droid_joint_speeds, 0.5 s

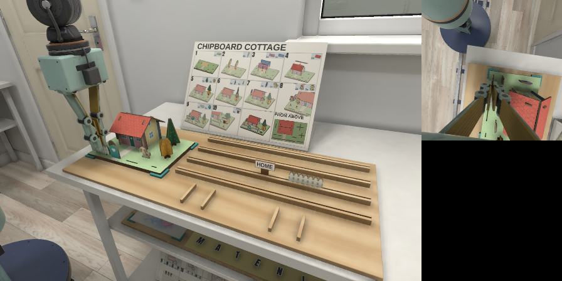R joints 53 31 143 0 6 -144, 311 -378 59, 0 0 -100, 100 1 0, 2. Torso joints 18. Base. Camera -95 -961 382, 77 43 -47, 46 -89 -6

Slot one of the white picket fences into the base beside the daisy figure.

[0.00, 0.03, 0.00, -0.01, -0.03, 0.02, 1.00, 0.000, 0.000, 0.000, 0.000]
